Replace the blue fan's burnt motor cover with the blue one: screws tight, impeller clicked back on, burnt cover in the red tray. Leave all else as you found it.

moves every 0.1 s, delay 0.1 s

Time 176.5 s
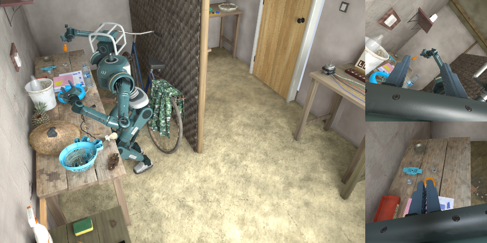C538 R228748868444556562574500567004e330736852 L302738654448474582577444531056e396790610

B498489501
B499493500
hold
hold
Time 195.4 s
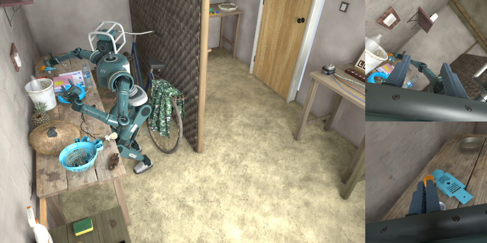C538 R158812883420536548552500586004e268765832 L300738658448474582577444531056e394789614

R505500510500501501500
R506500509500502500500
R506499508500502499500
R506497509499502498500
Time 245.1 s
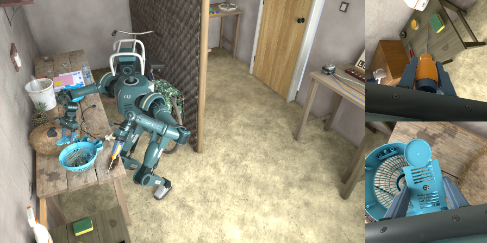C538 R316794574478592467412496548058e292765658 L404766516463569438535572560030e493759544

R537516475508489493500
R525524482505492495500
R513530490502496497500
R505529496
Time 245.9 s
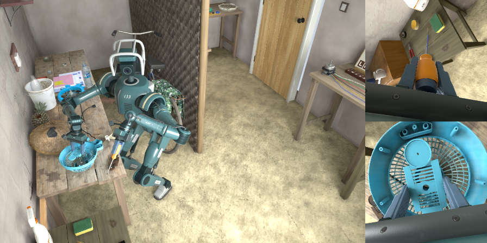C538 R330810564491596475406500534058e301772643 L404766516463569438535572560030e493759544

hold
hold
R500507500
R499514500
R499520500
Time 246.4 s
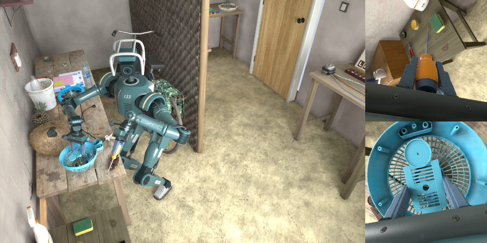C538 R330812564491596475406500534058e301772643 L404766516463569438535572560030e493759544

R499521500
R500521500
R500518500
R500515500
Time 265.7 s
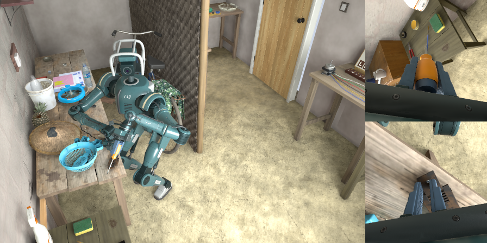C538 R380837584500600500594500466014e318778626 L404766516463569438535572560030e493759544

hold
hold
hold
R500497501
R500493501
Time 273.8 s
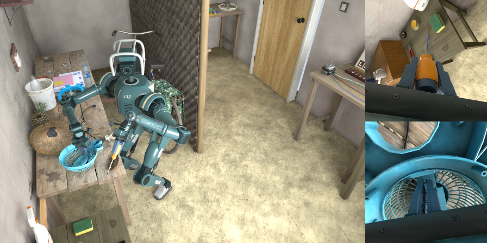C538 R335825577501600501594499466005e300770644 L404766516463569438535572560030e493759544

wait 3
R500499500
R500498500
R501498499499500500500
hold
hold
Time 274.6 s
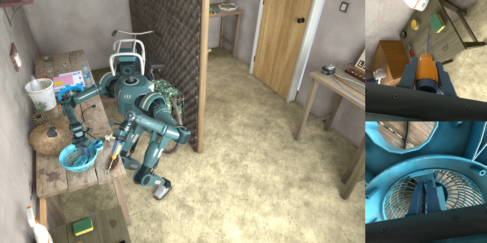C538 R335825577501600500594499466005e300770644 L404766516463569438535572560030e493759544

hold
R500501500
R500502500
R500502500
R500502500
hold
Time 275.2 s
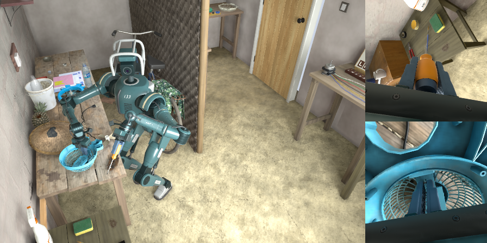C538 R335825577501600500594499466005e300771644 L404766516463569438535572560030e493759544

R500500500
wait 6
R500499500
R500498500
hold
R499499500
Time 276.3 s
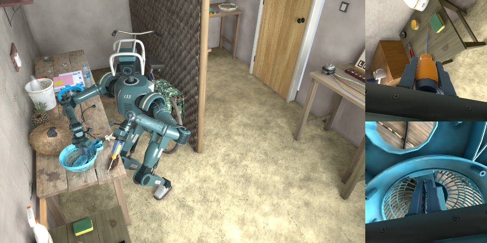C538 R335825577501600500594499466005e300770644 L404766516463569438535572560030e493759544

hold
hold
R500501500
R500502500
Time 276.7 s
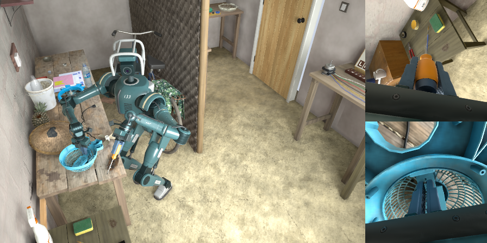C538 R335825577501600500594499466005e300770644 L404766516463569438535572560030e493759544

R500502500
R500502500
hold
R500500500
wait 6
R500499500
hold
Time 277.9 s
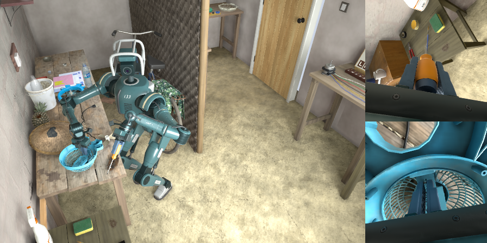C538 R334825577501600500594499466005e300771644 L404766516463569438535572560030e493759544

R501498500499500500500
hold
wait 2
R500501499
R500502500
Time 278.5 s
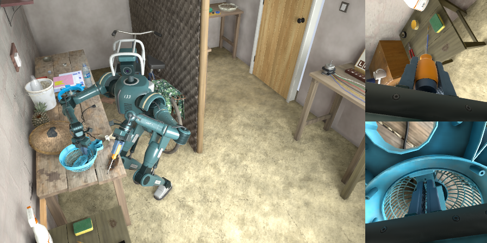C538 R335825577501600499594499466005e300770644 L404766516463569438535572560030e493759544

R500502500
hold
R500501500
R500502500
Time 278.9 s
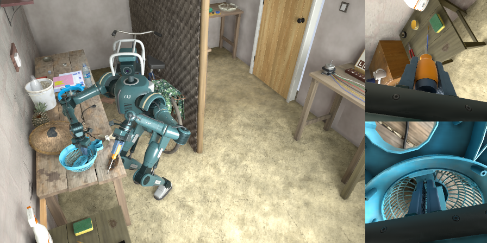C538 R335825577501600499594499466005e300771644 L404766516463569438535572560030e493759544

R500502500
R500502500
hold
hold
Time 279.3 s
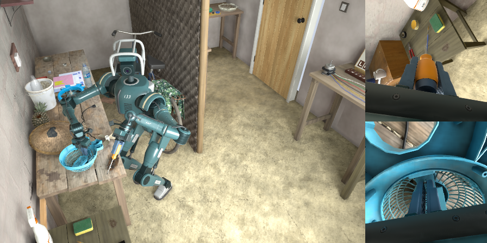C538 R335826577501600499594499466004e300771644 L404766516463569438535572560030e493759544

hold
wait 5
R500500500500500500510
hold
hold
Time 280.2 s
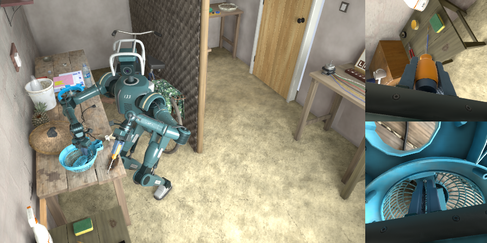C538 R335826577501600499594499466006e300771644 L404766516463569438535572560030e493759544

hold
hold
hold
R500489500
R500476500
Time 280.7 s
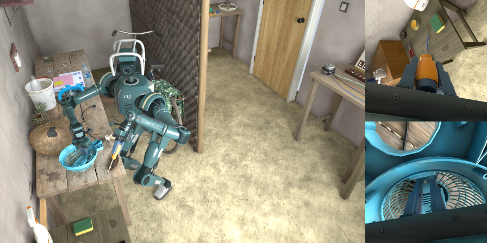C538 R335826577501600500594499466015e300771644 L404766516463569438535572560030e493759544

R500464500
R504460498
R518466492500498500500
R534478485500496500500
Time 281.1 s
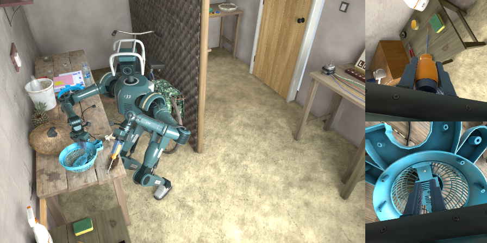C538 R336811576501600499594499466015e299765643 L404766516463569438535572560030e493759544

R545490480501495501500
R549497477500494501500e532493465
R551500476500494500500
R551500477500494500500
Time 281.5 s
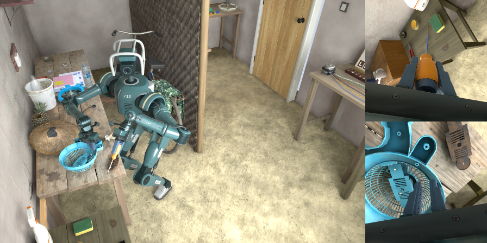C538 R355807567500600500596500474015e310762629 L404765516463569438535572560030e493758544

R550502477500494500500
R547506478499495500500
R534520485499496500500
R518534492
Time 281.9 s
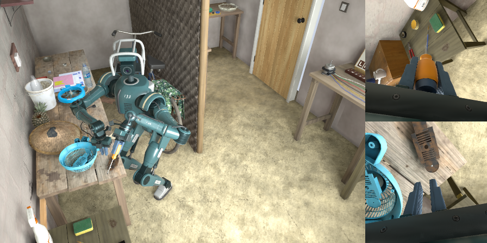C538 R376809557500600500598500481015e327761616 L404766516463569438535572560030e493758544

R506539496
R502535499e502515501
R500527500
R499518500500500500500
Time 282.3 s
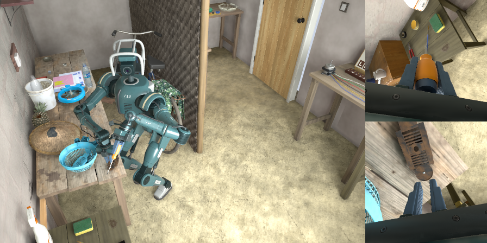C538 R379824556500600500598500483015e332768615 L404766516463569438535572560030e493758544

R499509500
hold
hold
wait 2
R500504500
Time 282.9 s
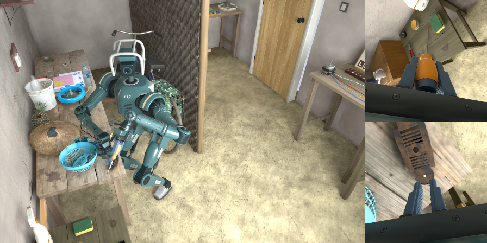C538 R379827556500600500598500483015e332770615 L404766516463569438535572560030e493759544

R499508500
R499512499
R498514498
R498515498
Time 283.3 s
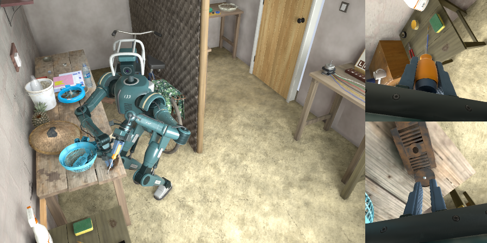C538 R378831555500600500598500483015e333772615 L404766516463569438535572560030e493759544

R498514499
R500511499
R500508500
R500506500
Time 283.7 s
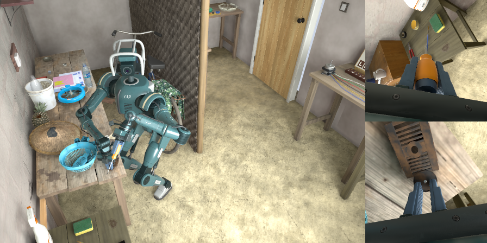C538 R378837555500600500598500483015e334775616 L404766516463569438535572560030e493759544

R500504500
R500502500
hold
hold
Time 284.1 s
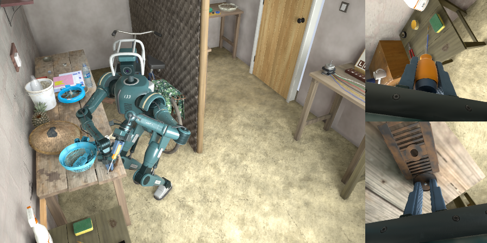C538 R378838555500600500598500483015e334776616 L404766516463569438535572560030e493759544

hold
R500500500500500500497
hold
hold
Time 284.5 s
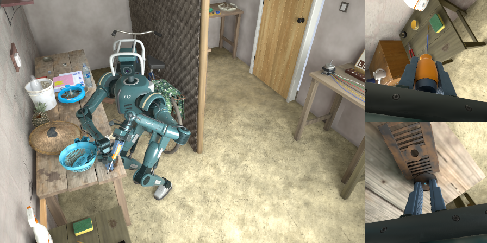C538 R378838555500600500598500483011e334776616 L404766516463569438535572560030e493759544

R500500500500500500497
hold
R500500500500500500497
hold
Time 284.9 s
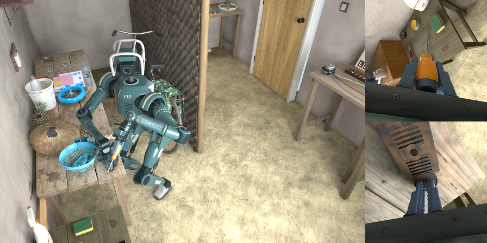C538 R378838555500600500598500483005e334776616 L404766516463569438535572560030e493759544

hold
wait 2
R500498500500500500506
R500496500
R500495500
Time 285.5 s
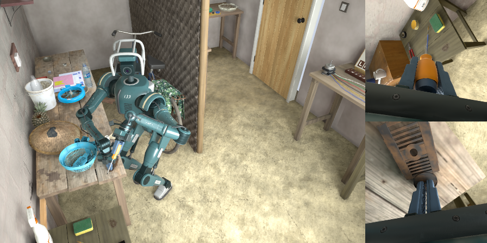C538 R378838555500600500598500483004e334776616 L404766516463569438535572560030e493759544

R500493500
R500486500
R500478500
R500467500e496482498
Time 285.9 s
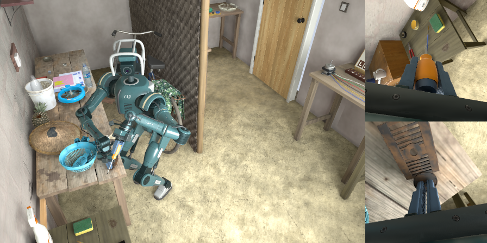C538 R378834555500600500598500483005e333774616 L404766516463569438535572560030e493759544

R500459500e496475497
R500455500
R498456500
R487460499500501500500
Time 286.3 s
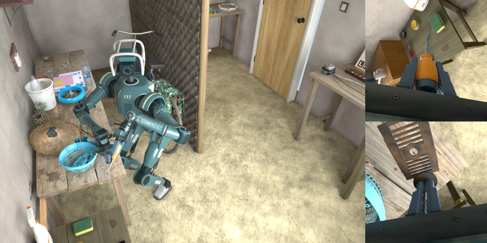C538 R378818555500600500598500483005e332765615 L404766516463569438535572560030e493759544

R474468497500502500500
R460482495500504500500
R450494493500505500500
R445500492500505500500
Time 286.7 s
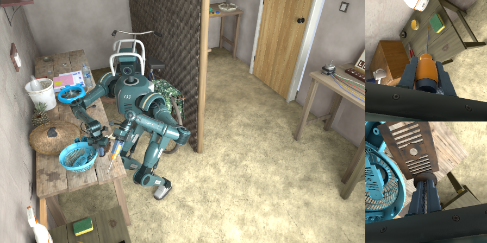C538 R367804554500600499598500479005e327759617 L404765516463569438535572560030e493759544

R445501493500505500500
R446500493500505501500
R446501493500505501500e488496508
R448505493500505500500e491497506
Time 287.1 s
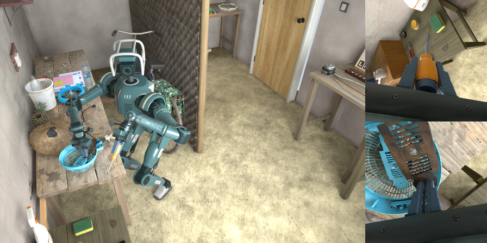C538 R341804551500600500596500471005e318758622 L404766516463569438535572560030e493759544

R453512493500505500500e495502504
R470525496e498510501
R488534498e499516503
R497533500e500517501
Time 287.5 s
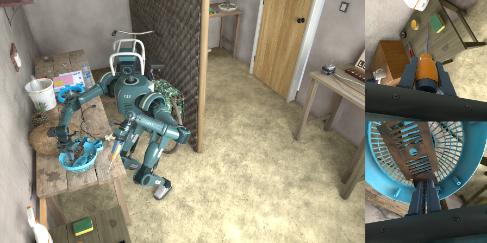C538 R325810549500600500594500466005e316760624 L404766516463569438535572560030e493758544

R500525500e501512501
R500517500
R501511500
R501506500
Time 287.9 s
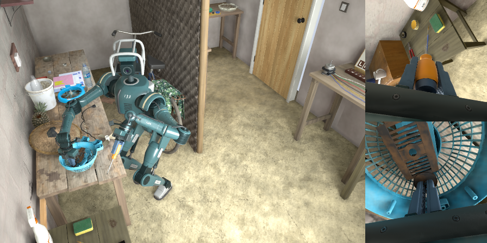C538 R324821549500600500594500466005e317765624 L404765516463569438535572560030e493758544

hold
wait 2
R500500500
R500501500501500500500
hold
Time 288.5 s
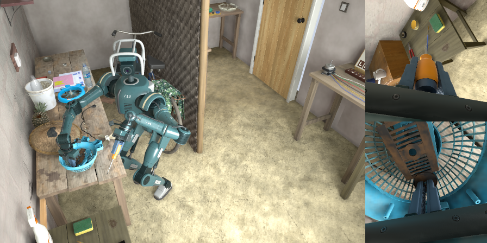C538 R324823549500600500594500466005e317766624 L404766516463569438535572560030e493758544

R500502501502500499500
R500502501502500499500
R501503500502500499500
R500502500502500499500
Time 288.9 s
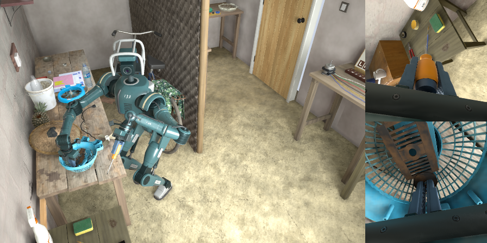C538 R324824549501600503594500466005e319766623 L404766516463569438535572560030e493758544

R500502500
R500501500501501500500
hold
hold
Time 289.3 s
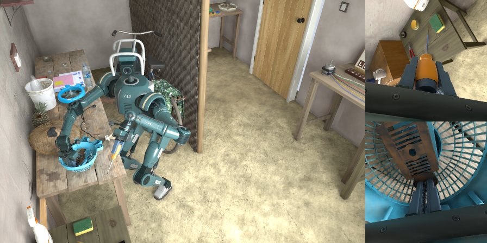C538 R324824549502600504594500466005e320767622 L404766516463569438535572560030e493758544

hold
R499498500
R499495500
R500493500
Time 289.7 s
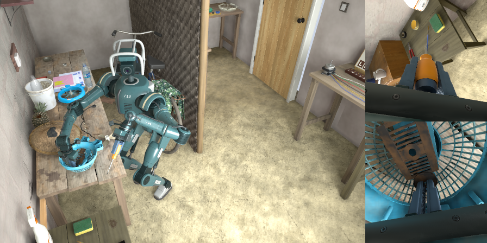C538 R324824549502600505594500466005e320766622 L404766516463569438535572560030e493758544

R501493500
R500492500
R500492500
R500493500
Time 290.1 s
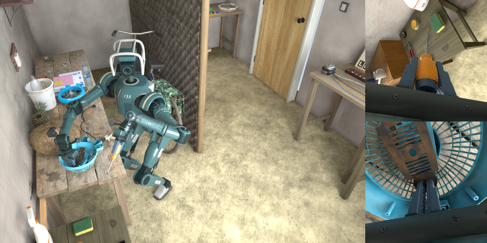C538 R324821549502600505594500465005e320765622 L404766516463569438535572560030e493758544

R500495500
hold
hold
hold
R500491500
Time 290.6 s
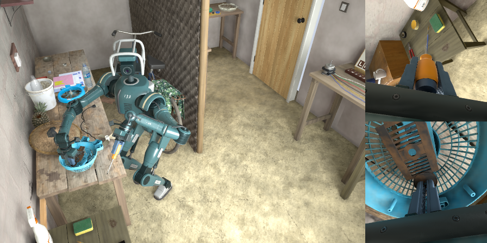C538 R324819549502600505594500465005e319764622 L404766516463569438535572560030e493758544

R500482500
R500474500
R502471501
R509471502499499500500
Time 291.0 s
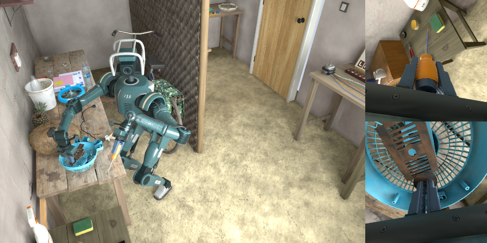C538 R324812549502600505594500465005e319761622 L404766516463569438535572560030e493758544

R518476503498498500500
R529485504497497501500e495494503
R537495505496497501500e496497503
R541500506495497500500
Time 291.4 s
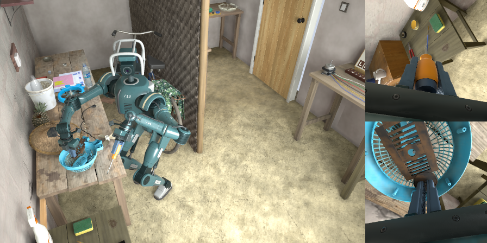C538 R334802550500600501595500469005e317756623 L404766516463569438535572560030e493758544

R541500505495497500500
R541500505496496500500
R542500505496496501500
R541500506495497501500
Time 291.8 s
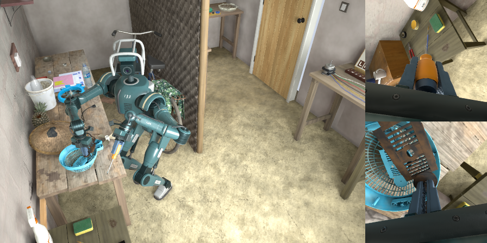C538 R349802552500600494596499473005e318757622 L404766516463569438535572560030e493758544

R540500506495497501500
R541500505495496501500
R540502505496496501500e513498492
R532511504497497500500
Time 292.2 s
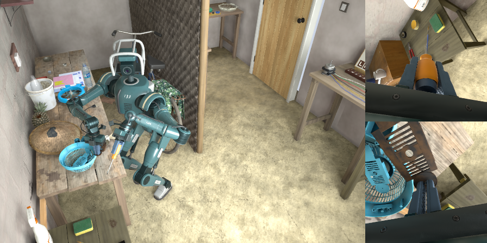C538 R367802554498599487598499478005e322758619 L404766516463569438535572560030e493758544

R522521503497498500500
R511529501
R504532501
R500533500
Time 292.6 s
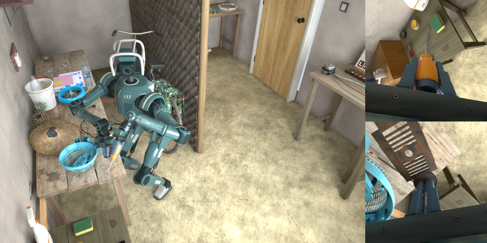C538 R377810555498598483598499481005e326762617 L404766516463569438535572560030e493759544

R500532500
R500529500
R500526500
R500523500
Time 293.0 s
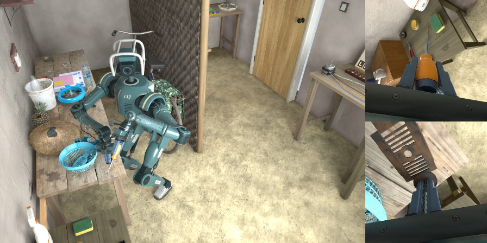C538 R378824555498599483598499481005e326769618 L404766516463569438535572560030e493759544

R500519500
R500514500e501503500
R500510500
hold
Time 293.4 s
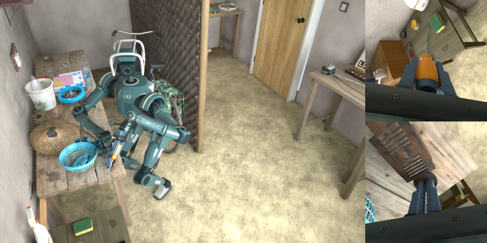C538 R378832555498598483598499481005e327773619 L404766516463569438535572560030e493759544

hold
R500500500
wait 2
R500501500
R500502500
R500503500
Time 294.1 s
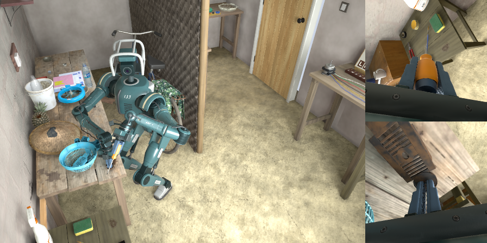C538 R377834555498598483598499481005e327774619 L404766516463569438535572560030e493759544

R500503500
R500503500
R500503500
R500503500
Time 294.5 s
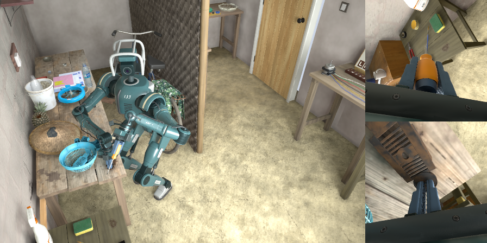C538 R377835555498598483598499481005e327774619 L404766516463569438535572560030e493759544

hold
R500501500
hold
hold
hold
